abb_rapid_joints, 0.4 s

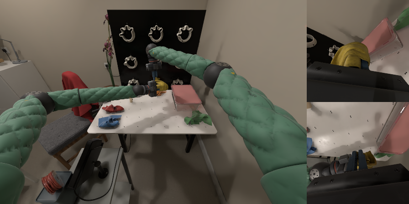R joints 93 6 -89 48 -84 109 16, 966 18 257, -26 -13 -96, 45 -89 0, 6. L joints 81 37 -95 95 -135 -6 -36, 907 -48 217, 45 -89 -8, -31 -7 -95, 4. Torso joints 643. Base. Head 2 36. Camera 155 6 636, 80 3 -60, 4 -100 0
T_ROB_R: MoveAbsJ [93.1,6.2,-89.2,48.4,-84.3,108.5,16.2], vmax, fine, tool0;
T_ROB_R: g_MoveTo 6.2;
T_ROB_L: MoveAbsJ [80.6,37.0,-94.8,95.1,-135.3,-6.3,-36.3], vmax, fine, tool0;
T_ROB_L: g_MoveTo 3.7;
Set_torso [642.8];
Set_base [0.0,0.0,0.0];
Set_head [2.0,36.1];

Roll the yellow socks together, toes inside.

T_ROB_R: MoveAbsJ [91.4,6.1,-90.0,48.5,-84.3,109.0,16.3], vmax, fine, tool0;
T_ROB_R: g_MoveTo 7.3;
T_ROB_L: MoveAbsJ [80.5,37.0,-94.6,95.2,-135.5,-6.1,-36.3], vmax, fine, tool0;
T_ROB_L: g_MoveTo 0.0;
Set_head [1.9,36.0];
